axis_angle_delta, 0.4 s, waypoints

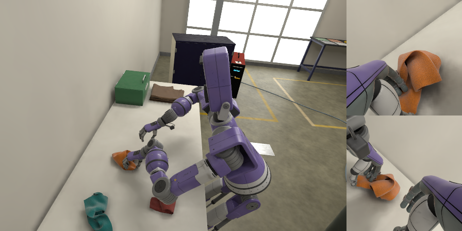R 463 -206 88, 24 9 -97, 91 33 26, 37, tips 15 21 124, 21 73 125, 4 73 125, -12 73 121. L 522 -42 19, 13 0 -99, -99 1 -13, 42, tips 15 -18 124, 21 -75 125, 4 -75 125, -12 -75 122. Base. Camera 318 872 991, -1 -84 -54, -99 -5 9

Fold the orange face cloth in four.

right position: 0.0 0.0 0.0; gripper: 3.7; thumb: 0.0 0.0 0.0; index: 0.0 0.1 0.0; middle: 0.1 0.0 -0.1; ring: 0.0 0.0 0.0
left position: -0.5 0.0 -0.3; rotation: -0.22 -0.66 0.72 0.4; gripper: 2.8; thumb: 0.0 -0.7 0.0; index: -0.1 0.7 0.0; middle: 0.0 0.8 0.0; ring: 0.0 0.9 0.0
base: 0.0 0.0 0.0
